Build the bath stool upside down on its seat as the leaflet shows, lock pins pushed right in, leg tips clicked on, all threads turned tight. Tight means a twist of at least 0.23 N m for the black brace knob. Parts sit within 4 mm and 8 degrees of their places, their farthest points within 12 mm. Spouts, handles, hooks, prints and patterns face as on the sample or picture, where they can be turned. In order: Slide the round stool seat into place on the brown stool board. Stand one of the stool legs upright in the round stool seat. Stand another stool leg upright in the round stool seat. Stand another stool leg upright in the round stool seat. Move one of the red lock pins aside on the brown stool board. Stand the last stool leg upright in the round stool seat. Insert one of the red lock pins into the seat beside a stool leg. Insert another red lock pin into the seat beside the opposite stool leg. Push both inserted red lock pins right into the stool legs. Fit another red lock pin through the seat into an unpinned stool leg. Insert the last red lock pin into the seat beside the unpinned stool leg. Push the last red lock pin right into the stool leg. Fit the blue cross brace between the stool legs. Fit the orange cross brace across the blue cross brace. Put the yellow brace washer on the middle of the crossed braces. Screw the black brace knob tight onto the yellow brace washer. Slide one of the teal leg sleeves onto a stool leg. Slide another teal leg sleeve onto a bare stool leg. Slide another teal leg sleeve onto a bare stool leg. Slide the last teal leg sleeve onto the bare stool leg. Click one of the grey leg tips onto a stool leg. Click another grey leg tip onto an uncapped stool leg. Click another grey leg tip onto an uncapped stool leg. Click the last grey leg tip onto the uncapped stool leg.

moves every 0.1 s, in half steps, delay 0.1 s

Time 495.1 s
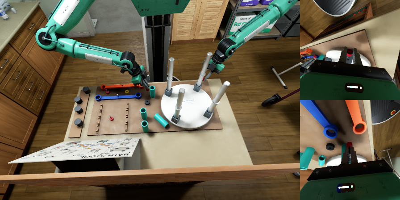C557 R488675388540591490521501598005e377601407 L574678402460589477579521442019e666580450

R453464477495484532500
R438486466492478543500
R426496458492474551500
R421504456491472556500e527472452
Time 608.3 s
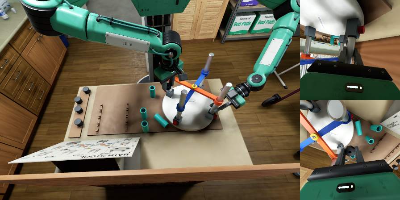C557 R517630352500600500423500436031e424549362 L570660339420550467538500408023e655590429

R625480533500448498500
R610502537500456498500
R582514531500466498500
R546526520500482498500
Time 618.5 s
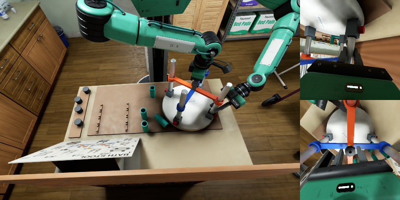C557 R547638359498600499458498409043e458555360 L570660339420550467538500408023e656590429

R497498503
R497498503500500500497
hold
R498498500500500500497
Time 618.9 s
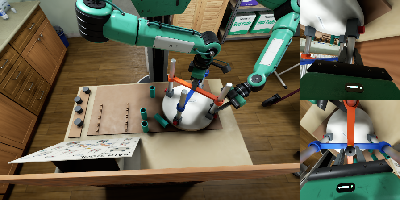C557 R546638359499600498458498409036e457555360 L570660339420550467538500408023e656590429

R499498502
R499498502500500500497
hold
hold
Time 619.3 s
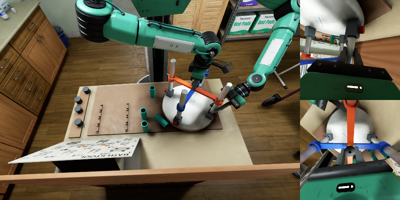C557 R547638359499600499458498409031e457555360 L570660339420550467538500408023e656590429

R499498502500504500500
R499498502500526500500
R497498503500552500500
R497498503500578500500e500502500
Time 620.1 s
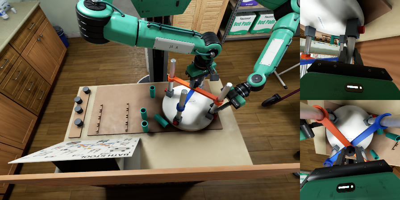C557 R546638359498600500405498469031e457557360 L570660339420550467538500408023e656590429

R499498504500606500500
R499498504500606500500e500504500
R499498502502606500500
R499498502502606501500
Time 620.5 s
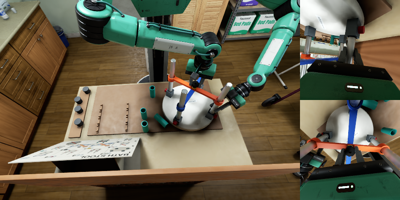C557 R546638359499600501410499544031e457557360 L570660339420550467538500408023e655590429

R499498502502606501500e498504500
R499498502500606500500
R499498504500606500500e500502500
R499498504502606500500
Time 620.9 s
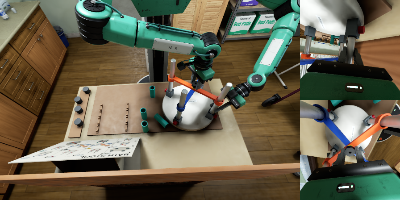C557 R547638359500600501467499594031e457557360 L570660339420550467538500408023e655590429

R499498502502606500500e500504500
R499498502502608500500
R499498502502606500500e500502500
R499498502502606500500
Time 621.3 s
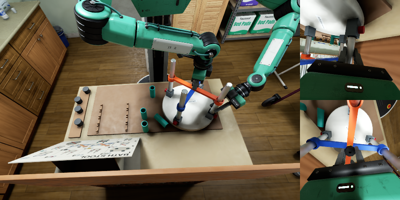C557 R547638359501600500542499591031e456557359 L570660339420550467538500408023e655590429

R499498502502606500500e500504500
R499498502504606499500
R499498502504606499500e500504500
R499498502502606500500
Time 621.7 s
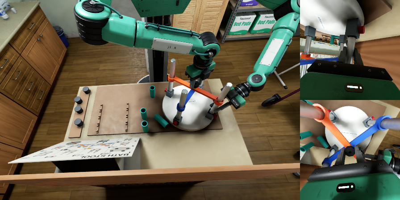C557 R547638359501600500593499536031e456558359 L570660339420550467538500408023e655590429

R499498502502606500500
R497498503502608500500e498508500
R496498501500606500500
R498498500500606500500e506504501
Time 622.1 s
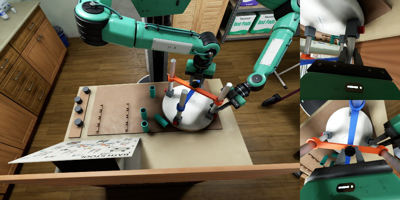C557 R547639359501600499592499460031e456558359 L570660339420550467538500408023e656590429

R499498502500604500500
R499498502500588500500e506504501
R497498503500568500500
R496498501500540500500
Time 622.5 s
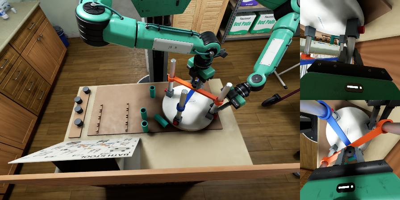C557 R547639359500600498546498411031e456559360 L570660339420550467538500408023e656590429

hold
hold
R499498502
R499498502500500500512
hold
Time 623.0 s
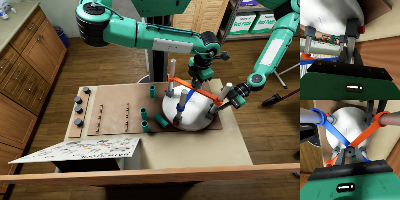C557 R547639359500600498535498406031e456559360 L570660339420550467538500408023e656590429

hold
hold
R499498502500494498500
R499498502500474498500
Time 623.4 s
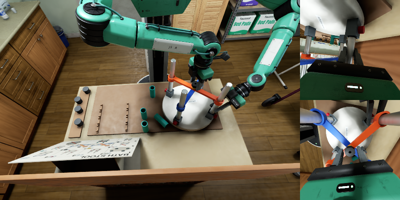C557 R547639359500600498535498406043e456559360 L570660339420550467538500408023e656590429

R496498501500448500500e500498500
R496498501500422500500
R499498502500404498500e502492500
R499500502500396498500
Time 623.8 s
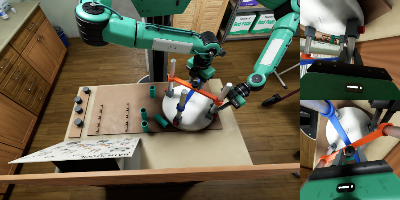C557 R547638359500600498565499424043e456559359 L570660339420550467538500408023e655590429

R499498502498394499500
R499498502498394500500e504502501
R499498502500394500500
R499498502500394500500e506498501
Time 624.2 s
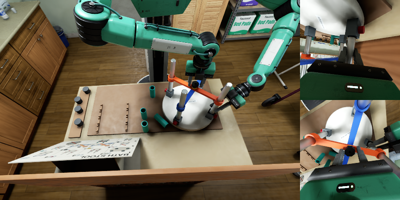C557 R547639359502600499599498490043e455558359 L570660339420550467538500408023e655590429

R497500503500394498500
R499496502498394499500
R497498503498394499500e502500500
R497498503500392500500
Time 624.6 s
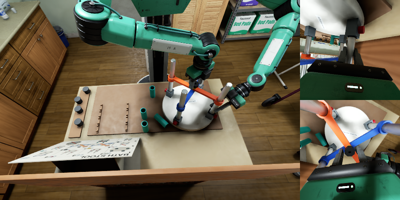C557 R547639359502600501579498562043e455558359 L570660339420550467538500408023e655590429

R499498502500394500500e506498501
R499496502500394498500
R497498503498394499500
R497500503498394499500e506498501
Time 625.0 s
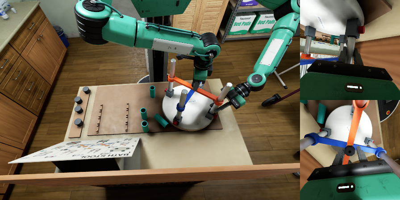C557 R547638359501600502512498599043e456557359 L570660339420550467538500408023e656590429

R499498502498394499500
R498498500500394500500
R496498501500394500500e506500501
R499498502500394498500
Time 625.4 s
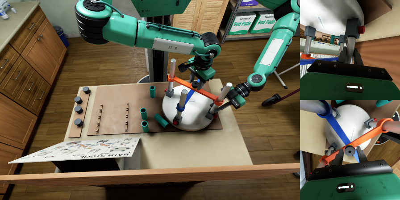C557 R547639359499600502439498579043e457557360 L570660339420550467538500408023e656590429

R499498502498394499500
R497500503498394499500e506502501
R498498500498394499500
R498498500500394498500
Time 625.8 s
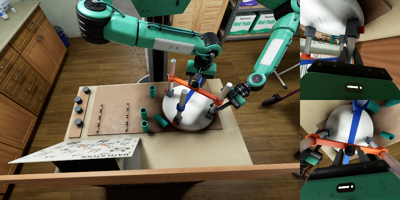C557 R546639359498600501401498515043e457557360 L570660339420550467538500408023e655590429

R499498502500394500500e506500501
R498498500498394499500
R499498502498396499500e500494500
R497498503500410500500
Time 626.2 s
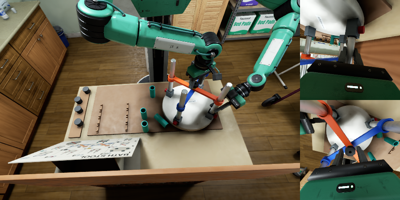C557 R547639359498600499419498441043e458556360 L570660339420550467538500408023e656590429

R499498502500432500500
R498498500500462498500
hold
R496498501500498500500
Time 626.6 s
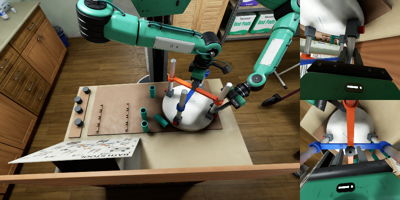C557 R547639359499600499457498410043e457556360 L570660339420550467538500408023e656590429

hold
R499498502
R499498502500500500497
hold
R499498502500500500497
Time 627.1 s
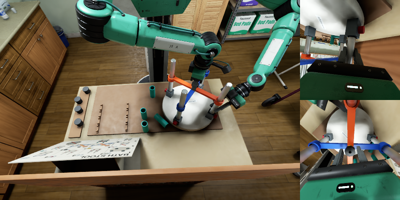C557 R547639359499600499459499409040e457556360 L570660339420550467538500408023e656590429

hold
R497498503500500500497
hold
R496498501500500500497
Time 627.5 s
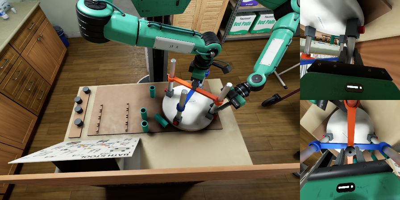C557 R547639359499600499459499409034e458556360 L570660339420550467538500408023e656590429

R498498500
R499498502500500498497
hold
R499498502500504500500
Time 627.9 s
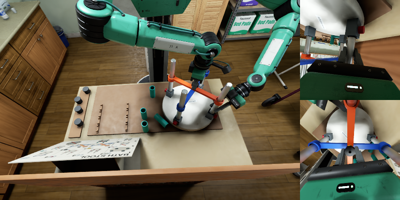C557 R546639359499600499459499409031e457556360 L570660339420550467538500408023e656590429

R499498502500526500496
R499498502500552500508e506500501
R499498502500580500500
R499498502500598500500
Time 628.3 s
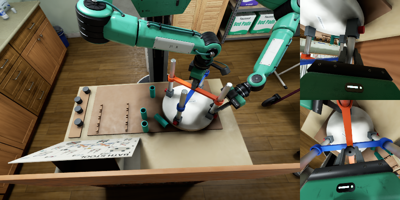C557 R547639359499600499442499418031e457556360 L570660339420550467538500408023e656590429

R497498503500604500500e500500500
R497498503500606502500
R499498502502606501500
R499498502502606500500e500504500
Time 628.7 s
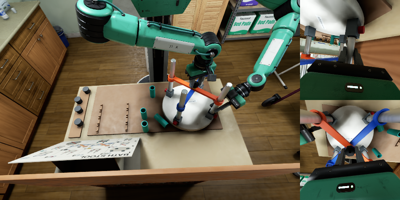C557 R546639359498600500402498478031e458556360 L570660339420550467538500408023e656590429

R499498502500608500500
R499498502500608500500
R499498502502606500500
R499498502502606500500e500504500
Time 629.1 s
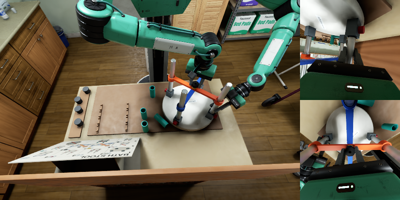C557 R547639359499600501415499553031e457557360 L570660339420550467538500408023e656590429

R499498502502606500500
R499498502502604500500
R499498502502590500500e500502500
R499498502502570500500
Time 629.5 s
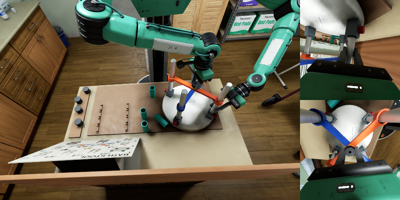C557 R547639359500600501476499597031e456557359 L570660339420550467538500408023e656590429

R499498502502540500500
hold
R497498503502502500500
hold
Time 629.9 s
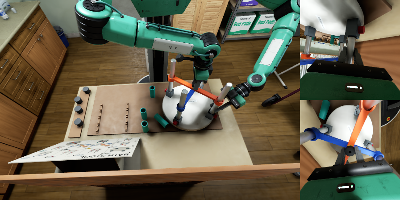C557 R547639359500600501508499600031e457557359 L570660339420550467538500408023e656590429

R497498503502504500500
R499498502502526500500
R499498502502552500500
R499498502502576500500
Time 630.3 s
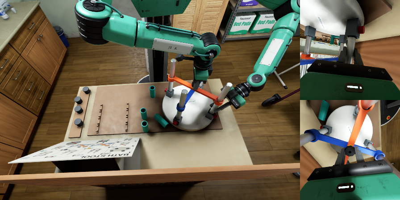C557 R547639359500600501516499599031e456557359 L570660339420550467538500408023e656590429

R499498504502592500500e500502500
R499498504501602498500
R499498502501604498500
R499500502504604499500e500504500
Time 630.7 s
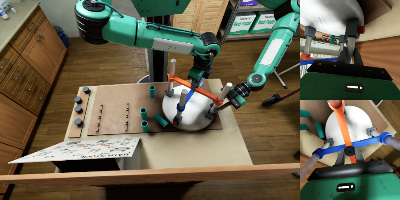C557 R547639359501600500571500570031e456557359 L570660339420550467538500408023e656590429

R499498502504604499500
R499498502502604500500
R499498502501604498500
R499498502501602498500e500504500
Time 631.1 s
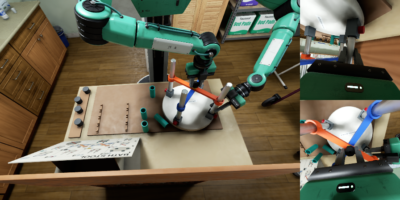C557 R547639359501600499600499502031e456558359 L570660339420550467538500408023e656590429

R499498502502604500500
R499498502502604500500
R498498500500600500500e504506501
R496498501500586500500
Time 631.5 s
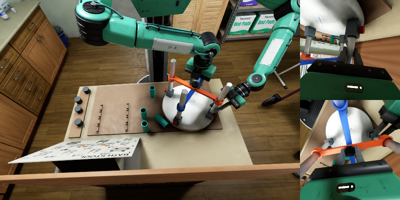C557 R547639359500600499574499433031e456559360 L570660339420550467538500408023e656590429

R497498503500568500500
R497498503500540500500
hold
hold
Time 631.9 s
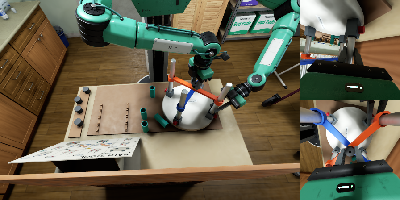C557 R547639359500600498534498406031e456559360 L570660339420550467538500408023e655590429

hold
R499498502500500500512
hold
hold
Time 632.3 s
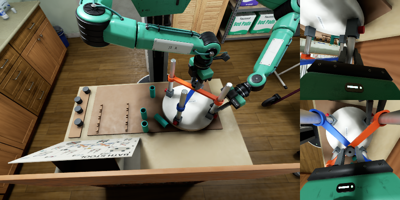C557 R547639359500600498533498406042e456559360 L570660339420550467538500408023e655590429

hold
R498498500500486498500
R498498500500462498500e502496500
R497498503500434500500
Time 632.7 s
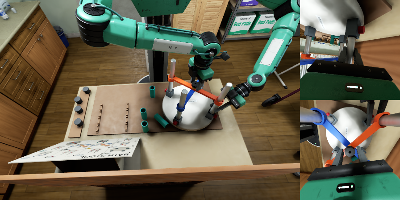C557 R547639359500600498540498408043e456559360 L570660339420550467538500408023e655590429

R499498502500412500500
R499498502500398498500e500500500
R499498502500394498500
R499498502500394498500e502494500
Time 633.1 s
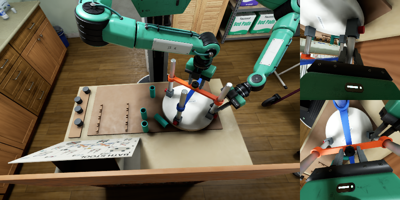C557 R547639359501600499587498451043e456559360 L570660339420550467538500408023e655590429

R499498502498394500500
R499498502498394499500
R497498503500394498500
R497498503500394500500e504500501
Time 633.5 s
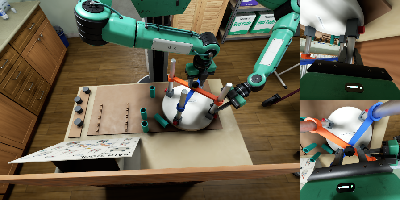C557 R547639359502600500597498526043e456558359 L570660339420550467538500408023e656590429

R497498503498394500500
R499498502498394499500
R497500503500394498500e502502500
R498498500500394500500
